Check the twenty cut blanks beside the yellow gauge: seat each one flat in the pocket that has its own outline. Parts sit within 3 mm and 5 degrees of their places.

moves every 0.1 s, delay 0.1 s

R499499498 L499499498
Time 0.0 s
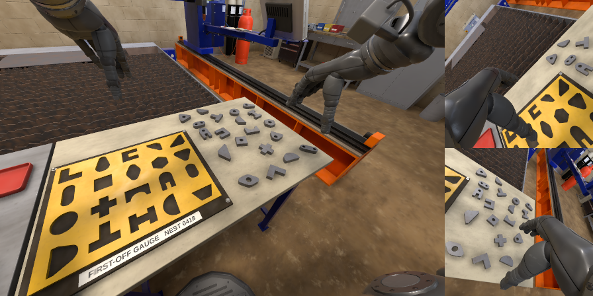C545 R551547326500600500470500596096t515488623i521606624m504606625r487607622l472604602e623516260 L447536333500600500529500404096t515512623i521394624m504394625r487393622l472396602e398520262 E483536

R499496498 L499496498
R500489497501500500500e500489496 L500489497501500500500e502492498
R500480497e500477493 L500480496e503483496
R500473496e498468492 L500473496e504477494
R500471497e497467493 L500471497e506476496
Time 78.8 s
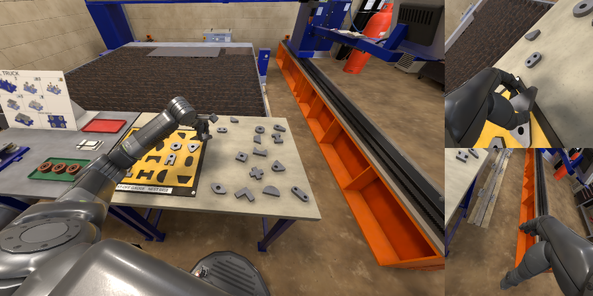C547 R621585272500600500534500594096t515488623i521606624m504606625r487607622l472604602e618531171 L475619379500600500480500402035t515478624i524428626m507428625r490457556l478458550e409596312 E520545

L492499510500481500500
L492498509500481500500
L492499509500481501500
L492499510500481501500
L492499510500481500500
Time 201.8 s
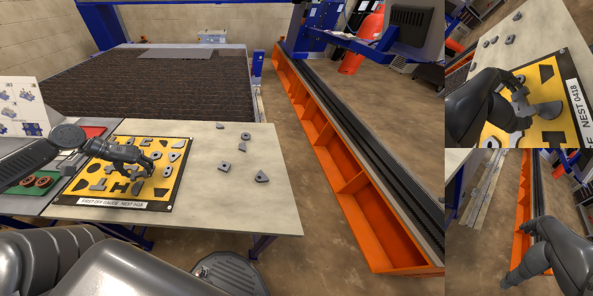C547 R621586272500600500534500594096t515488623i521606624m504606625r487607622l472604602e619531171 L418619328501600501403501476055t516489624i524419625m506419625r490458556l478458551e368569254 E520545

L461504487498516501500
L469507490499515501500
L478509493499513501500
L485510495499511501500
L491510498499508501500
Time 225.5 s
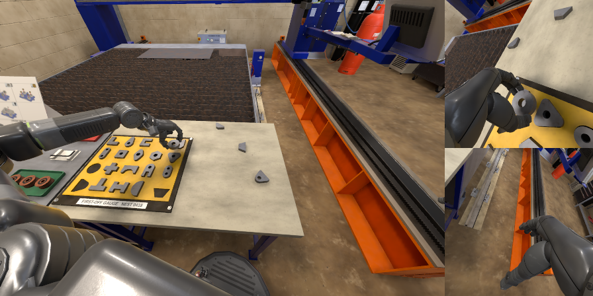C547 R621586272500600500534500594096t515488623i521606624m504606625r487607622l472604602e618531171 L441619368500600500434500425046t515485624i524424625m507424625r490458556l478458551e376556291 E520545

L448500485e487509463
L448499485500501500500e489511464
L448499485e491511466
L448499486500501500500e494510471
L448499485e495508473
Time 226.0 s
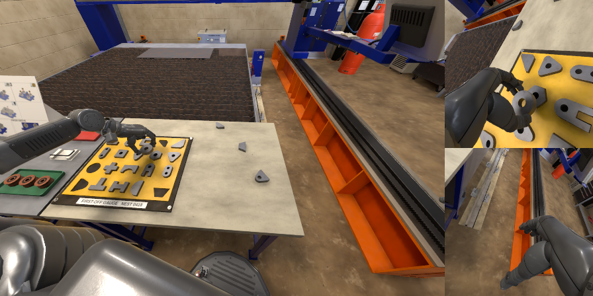C547 R621585272500600500534500594096t515488623i521606624m504606625r487607622l472604602e618531171 L413619360500600500433501426046t515485624i524424625m507424625r490458556l478458551e369560272 E520545

L448499485499501501500e497508477
L448499485499501501500e498508480
L449499486e499508484
L448499486500501500500
L452499487
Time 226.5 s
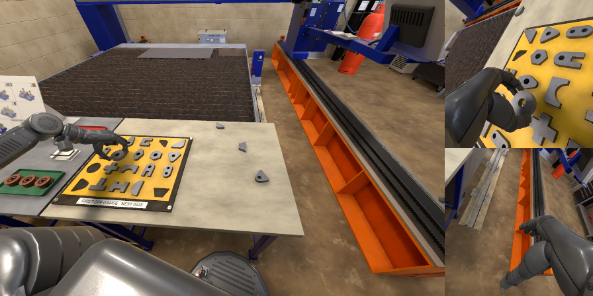C547 R621585272500600500534500594096t515488623i521606624m504606625r487607622l472604602e619531171 L386619352500600500432500427046t515485624i524424625m507424625r490458556l478458551e367565260 E520545

L457501488500501501500
L463504489
L471507492
L479509494499501501500
L487510497
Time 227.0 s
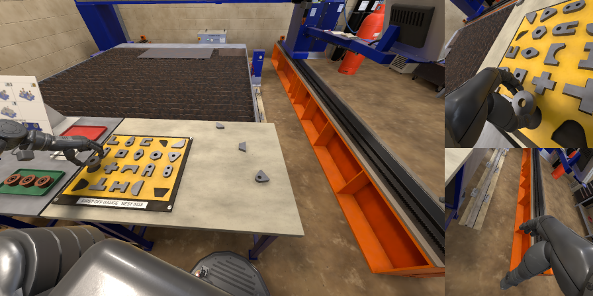C547 R622585272500600500534500594096t515488623i521606624m504606625r487607622l472604602e619531171 L364621345500600501431501428046t515485624i524424625m507424625r490458556l478458551e368566258 E520545

L493510498
L497509499
L499506500
hold
hold
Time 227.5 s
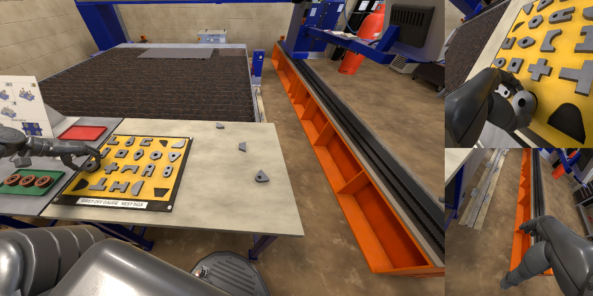C547 R622585272500600500534500594096t515488623i521606624m504606625r487607622l472604602e619531171 L359626344500600500430500428046t515485624i524424625m507424625r490458556l478458551e368566259 E520545

hold
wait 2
L503498500
L504498501
hold
hold
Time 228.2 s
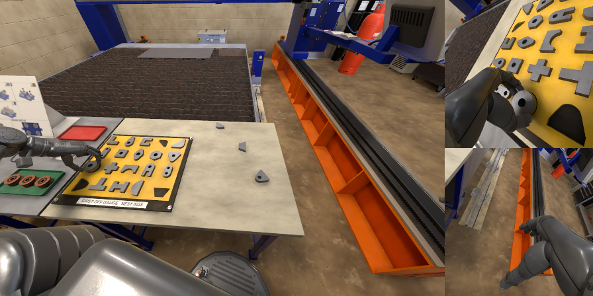C547 R622585272500600500534500594096t515488623i521606624m504606625r487607622l472604602e619531171 L360626344500600500430500428046t515485624i524424625m507424625r490458556l478458551e368566259 E520545

L501499500
L502500501
L502500502
L502500502
L501500501
L501501501
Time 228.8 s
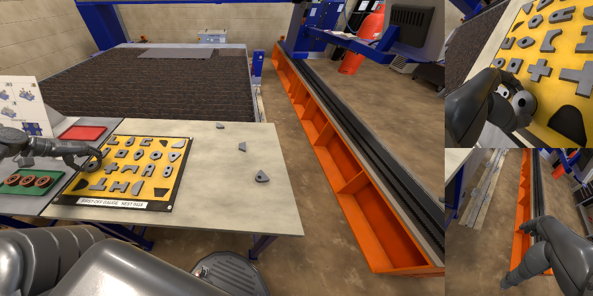C547 R622585272500600500534500594096t515488623i521606624m504606625r487607622l472604602e619531171 L360627345500600500430500428046t515485624i524424625m507424625r490458556l478458551e368566259 E520545

L501501501
L501501501
L501500500
hold
L501499500
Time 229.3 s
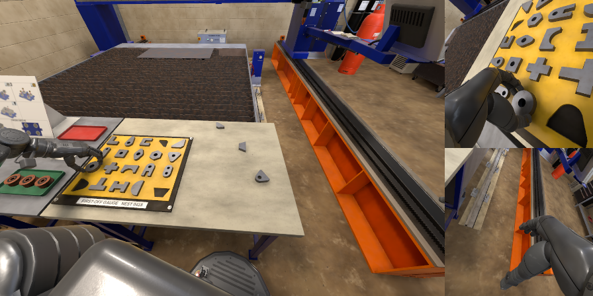C547 R622585272500600500534500594096t515488623i521606624m504606625r487607622l472604602e619531171 L360628345500600500430500428046t515485624i524424625m507424625r490458556l478458551e368567260 E520545

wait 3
L502499501t500492499i500504499m500504499
L502499501500501500500t500501500i500501500m500501500
Li500499500m500499500
L501496500t500501500i500498500m500498500
L501493500t500501500i500497500m500497500
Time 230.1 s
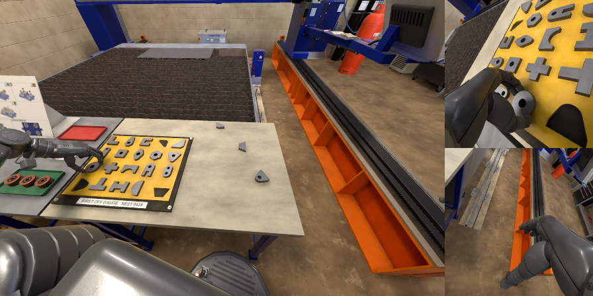C547 R622585272500600500534500594096t515488623i521606624m504606625r487607622l472604602e619531171 L360629345500600500430500429049t515487624i524424625m507424625r490458556l478458551e368567260 E520545

L501489500t500502500i500497500m500497500
L505482502500501500500t500503500i500496500m500495500r500500503l500501503
L511478503500503500500t500502500r500501504
L523481505500505500500r500503505l501502506
L534488507500507500500t500499500i500499500r500501505l501501503e500501502
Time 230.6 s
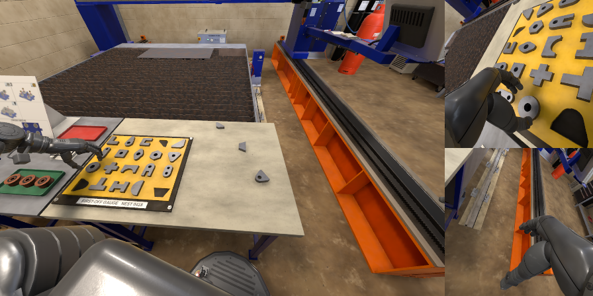C547 R622585272500600500534500594096t515488623i521606624m504606625r487607622l472604602e619531171 L362622345500600500428500430056t515490624i524419625m507418625r490458559l478459553e368566259 E520545

L545494509500508500500r500500504l500500502e500500504
L553498510500508500500r500499503l500500502e500498507
L555500510499507500500r500500502e501498508
L555499510500507500500r500500502
L554498511500508499500l500500502
